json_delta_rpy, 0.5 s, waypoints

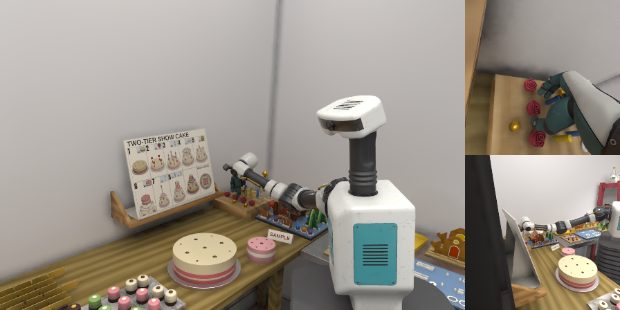R 444 -800 85, 3 -6 -100, 43 -90 7, 44, tips 15 18 124, 24 77 125, 6 78 125, -10 40 65, -21 40 60. Base. Camera 234 828 691, 14 -96 -25, -99 -15 4

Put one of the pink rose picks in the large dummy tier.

{"arm": {"position": {"x": 0.1, "y": 0.5, "z": 0.5}, "grip": 0.50, "thumb": {"thumb_x": 0.1, "thumb_y": -3.1, "thumb_z": 0.1}, "index": {"index_x": -0.1, "index_y": 0.4, "index_z": 0.2}, "middle": {"middle_x": 0.0, "middle_y": -0.2, "middle_z": 0.1}, "ring": {"ring_x": 0.0, "ring_y": 0.0, "ring_z": 0.9}, "little": {"little_x": -0.1, "little_y": -1.0, "little_z": -0.1}}, "base": {"forward": 0.1, "left": 0.1, "turn_left": 0.0}}
